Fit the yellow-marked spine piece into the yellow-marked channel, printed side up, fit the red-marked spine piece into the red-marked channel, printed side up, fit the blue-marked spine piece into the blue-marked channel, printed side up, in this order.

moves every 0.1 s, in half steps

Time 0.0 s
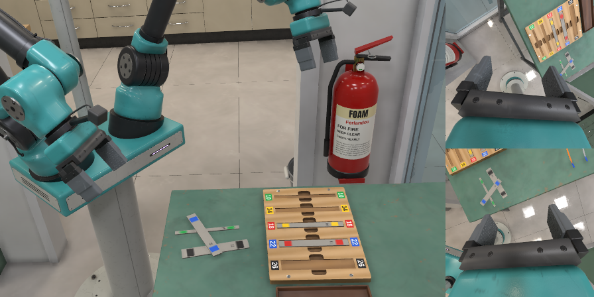C533 R441629422558579480475493403094 L552618514523589461434485426094

L500500500500500500460
L498506492500498500460
L497514478502494500460
L496526460504490502460
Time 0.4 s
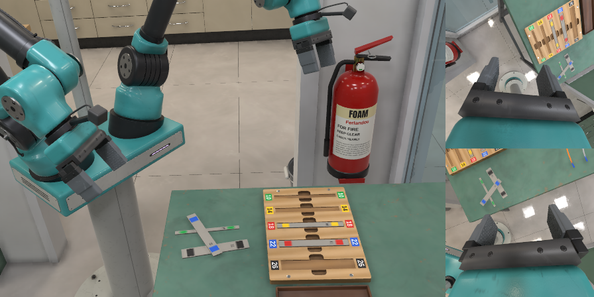C533 R441629422558579480475493403094 L552619512524589462436485425071

L493534446504486502460
L492544433506484502460
L491552421506480504465
L489560415508478504500
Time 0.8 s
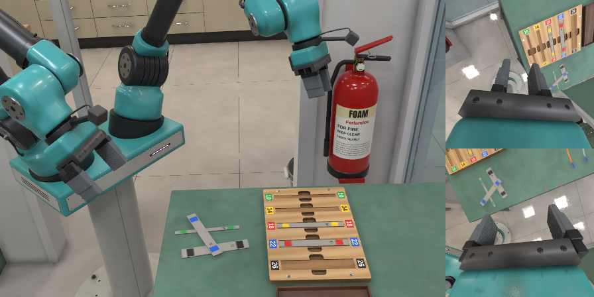C533 R441629422558579480475493403094 L550630495526592470448487415030

L489560415508478502500
L489562415506478502500
L489562417506478504500
L489566415508478504500
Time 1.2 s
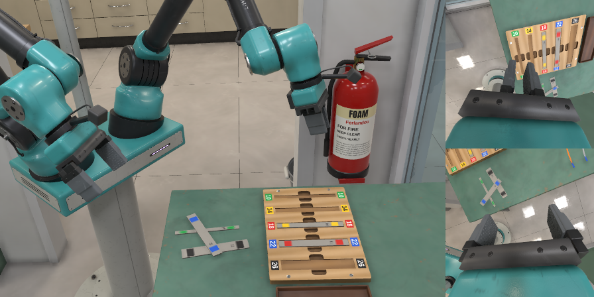C533 R441629422557579480475493403094 L547644476528594480464491407018

L491566419508478504500
L489570419506478502500
L490572423506478502500
L490574427508480504500
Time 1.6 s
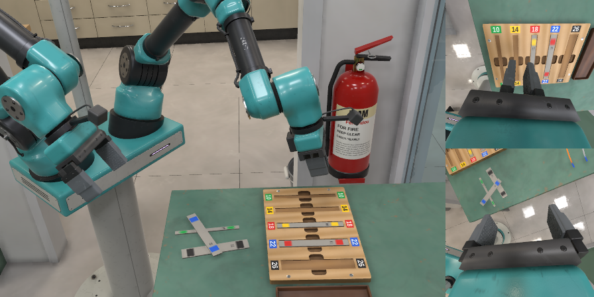C533 R441629422558579480475493403094 L545658461528595489478495402018

L490574435506480504500
L493572448506482502500
L496564464506484502500
L497552478504488502500
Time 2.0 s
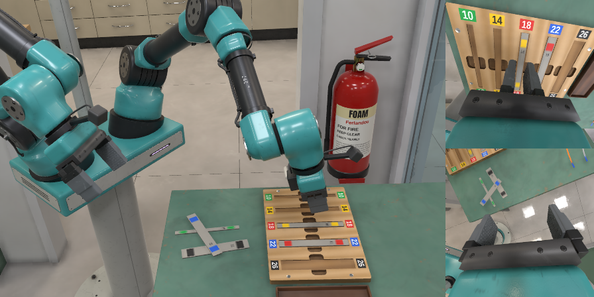C533 R441629422558579480475493403094 L543673449526597498492500400018

L497536490502492500500
L498522496
hold
hold
hold
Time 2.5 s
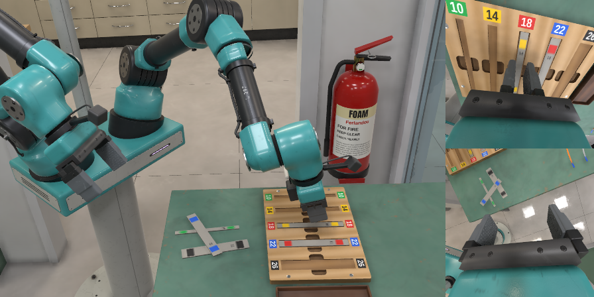C533 R441629422558579480475493403094 L543678448526597499496501400018

hold
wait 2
L500512500498498500500
L498522500498498498500
L498524500498498498500
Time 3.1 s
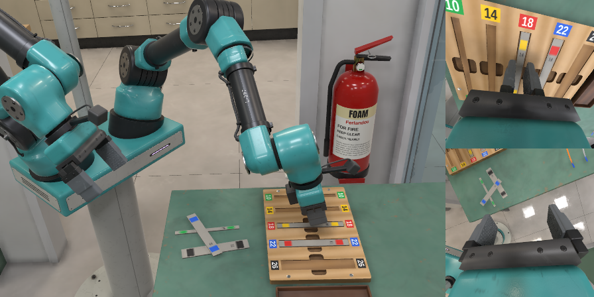C533 R441629422558579480475493403094 L543681448527596499497500400018

L498522500
L500518500
L500512500
hold
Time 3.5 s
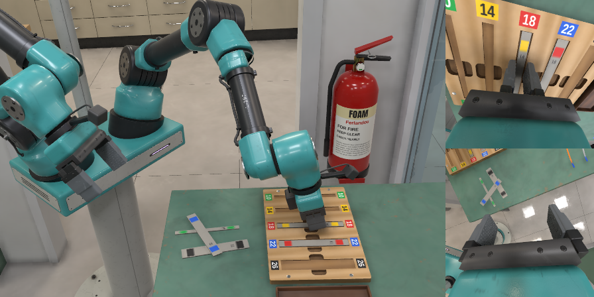C533 R441629422558579480475493403094 L543684448527596498497499400018

hold
L500502500500500500482
hold
hold
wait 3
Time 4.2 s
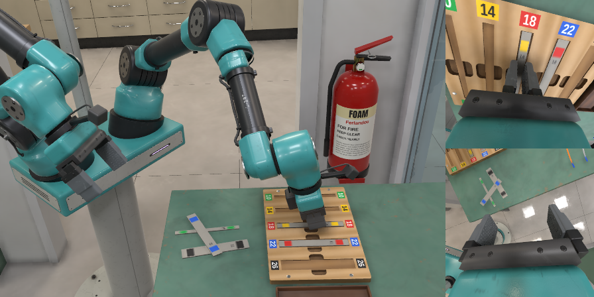C533 R441629422558579480475493403094 L543684448527596499497499400013

L500494500
L500484502
L500474508496500500500
L499472518492500500500
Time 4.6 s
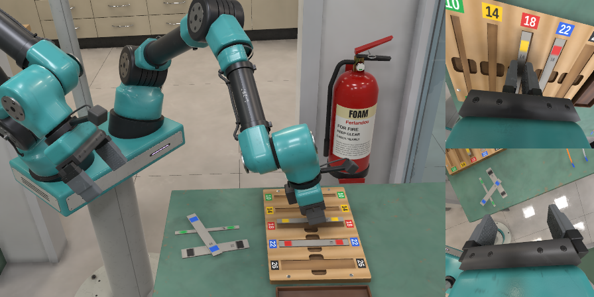C533 R441629422558579480475493403094 L542681449527596496497497400013

L500480536490500501500
L499496550490500501500
L499508546490500501500
L498514536492500502500
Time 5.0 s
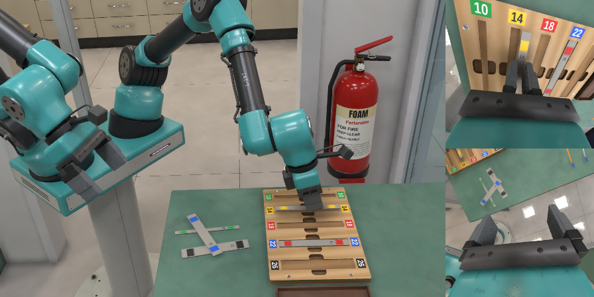C533 R441629422558579480475493403094 L542680458526596489497489401013

L501516524496500502500
L499514512
L500510504
hold
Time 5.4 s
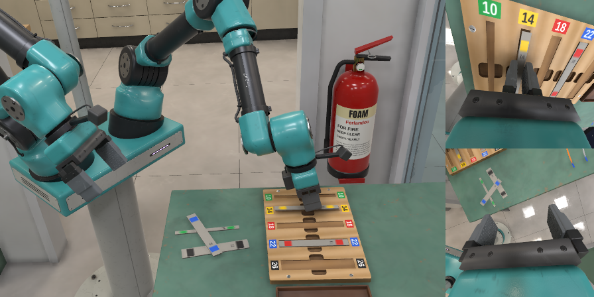C533 R441629422558579480475493403094 L542683461525596488497488401013

hold
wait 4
L500506500
L502510500498500500500
L504508502
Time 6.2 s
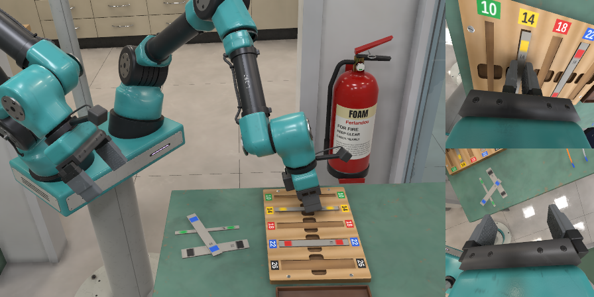C533 R441629422558579480475493403094 L543684461525596488497488401013

L506504504502500498500
L504504502512500499500
L502504500520500499500
L500502500516500499500
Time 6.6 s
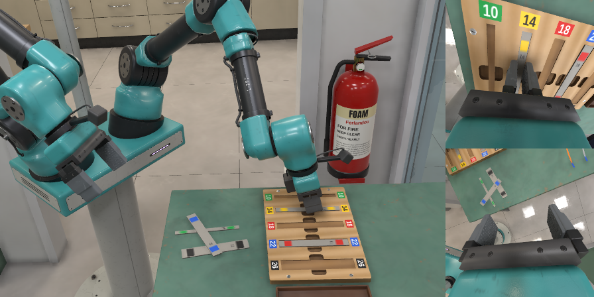C533 R441629422558579480475493403094 L543684461526596493497493400013

L500502498
hold
L500502500
hold
hold
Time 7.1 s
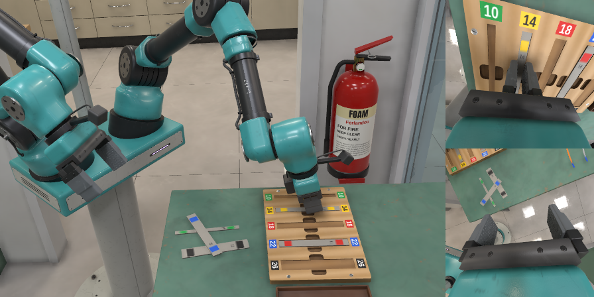C533 R441629422558579480475493403094 L543684461526596498497498400013

L500502500500500500510
L500502500500500500506
hold
hold
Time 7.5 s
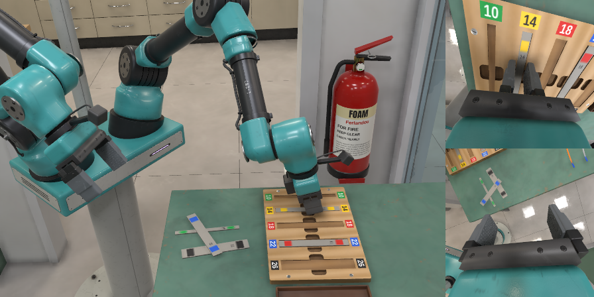C533 R441629422558579480475493403094 L543685461526596498497498400019

L500494498
L500484496
L499474486
L500468472
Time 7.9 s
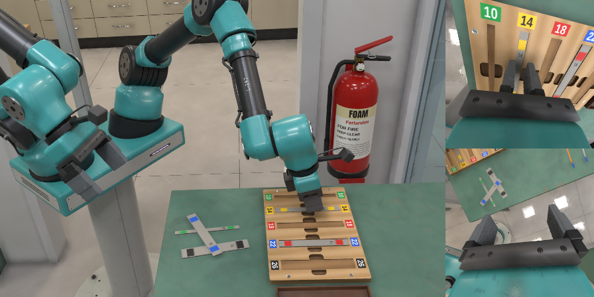C533 R441629422558579480475493403094 L543682460526596498498498400019

L501470456500500500503
L500476438
L498486428
L498494426
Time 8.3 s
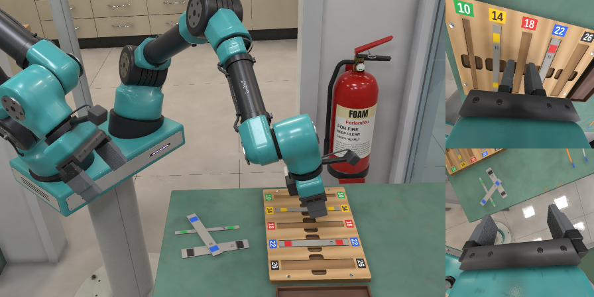C533 R441629422558579480475493403094 L543676447526597498498498400022

L500504432502500498500
L499510442
L500516460
L501518476
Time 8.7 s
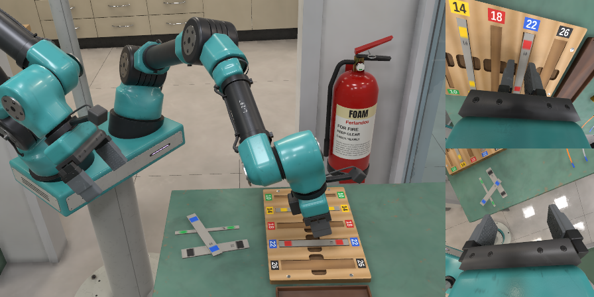C533 R441629422558579480475493403094 L542678435527596499498499400022

L501514488
hold
hold
L500500500
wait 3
